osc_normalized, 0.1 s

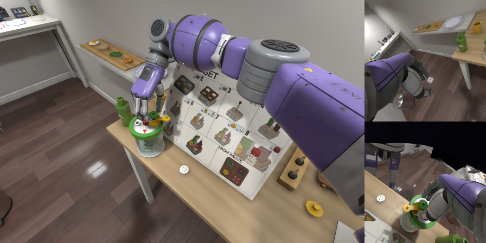R 484 -4 1073, -8 1 -100, -69 72 6, 36, tips 15 21 124, 23 72 125, 6 72 125, -10 40 66. L 393 334 1152, 0 0 -100, -100 -9 0, 28, tips 15 -25 124, 24 -68 125, 6 -68 125, -10 -41 66. Base. Head -12 46. Camera 106 -16 1417, 68 -14 -72, -21 -98 0

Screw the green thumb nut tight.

[-0.003, 0.003, -0.002, -0.001, -0.004, 0.006, 0.26, 0.000, 0.000, 0.000, 0.000, 0.000, 0.000, 0.000, 0.000, 0.000, 0.000, 0.000, 0.000, 0.000, 0.000, 0.000, 0.000, 0.000, 0.000, 0.41, 0.000, 0.000, 0.000, 0.000, 0.000, 0.000, 0.000, 0.000, 0.000, 0.000, 0.000, 0.000, 0.000, 0.000, 0.000, 0.000, 0.000]
